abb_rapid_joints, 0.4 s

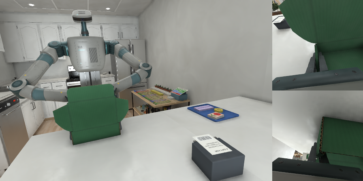R joints 47 31 -80 100 1 -70 -97, 705 -148 961, 78 -4 -63, 5 100 0, 10. L joints 59 25 -94 94 10 -67 -92, 720 81 962, 74 -4 -68, -5 -100 0, 11. Torso joints 929. Base. Camera 1424 -58 1325, -92 33 -22, 35 93 -6
T_ROB_R: MoveAbsJ [46.6,31.2,-80.0,99.6,0.5,-70.4,-97.3], vmax, fine, tool0;
T_ROB_R: g_MoveTo 9.6;
T_ROB_L: MoveAbsJ [58.7,25.2,-93.7,94.4,10.4,-66.9,-92.2], vmax, fine, tool0;
T_ROB_L: g_MoveTo 11.2;
Set_torso [929.2];
Set_base [0.0,0.0,0.0];

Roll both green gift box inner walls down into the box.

T_ROB_R: MoveAbsJ [44.5,30.7,-80.6,98.2,-6.5,-68.8,-94.0], vmax, fine, tool0;
T_ROB_R: g_MoveTo 9.1;
T_ROB_L: MoveAbsJ [55.3,24.8,-95.2,93.5,-2.4,-66.7,-85.8], vmax, fine, tool0;
T_ROB_L: g_MoveTo 8.2;
Set_torso [926.6];
Set_base [-0.1,0.0,0.0];
